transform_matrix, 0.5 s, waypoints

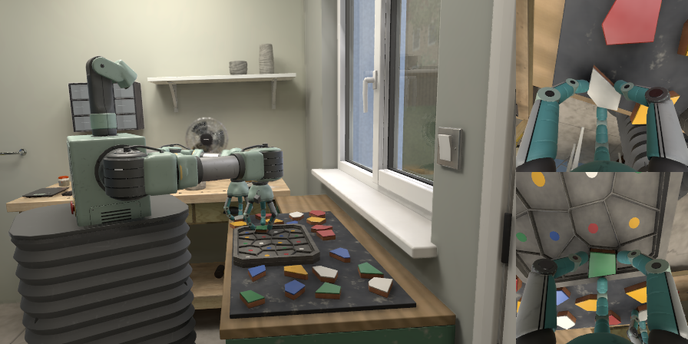R 527 61 55, 0 0 -100, -41 91 -1, 49, tips 0 -32 146, 29 17 147, -27 16 146. L 541 283 31, 0 0 -100, 47 -88 0, 43, tips 0 29 146, 26 -15 146, -26 -15 146. Base. Camera -81 -1079 456, 46 87 -16, 88 -47 -4
right matrix: -0.913 -0.407 0.003 0.527 -0.407 0.913 -0.005 0.061 -0.001 -0.006 -1.000 0.055; gripper: 0.049; thumb: 0.000 -0.032 0.146; index: 0.029 0.017 0.147; middle: -0.027 0.016 0.146
left matrix: 0.885 0.466 0.002 0.541 0.466 -0.885 0.001 0.283 0.002 0.000 -1.000 0.031; gripper: 0.043; thumb: 0.000 0.029 0.146; index: 0.026 -0.015 0.146; middle: -0.026 -0.015 0.146
base: 0.000 0.000 0.000

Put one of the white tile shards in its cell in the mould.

right matrix: -0.910 -0.415 -0.002 0.526 -0.415 0.910 0.001 0.059 0.001 0.002 -1.000 0.064; gripper: 0.050; thumb: 0.000 -0.033 0.146; middle: -0.029 0.016 0.146
left matrix: 0.885 0.466 0.003 0.541 0.466 -0.885 0.001 0.282 0.003 0.001 -1.000 0.031; gripper: 0.028; thumb: 0.000 0.018 0.142; index: 0.013 -0.007 0.141; middle: -0.013 -0.007 0.140
base: 0.000 0.000 0.001
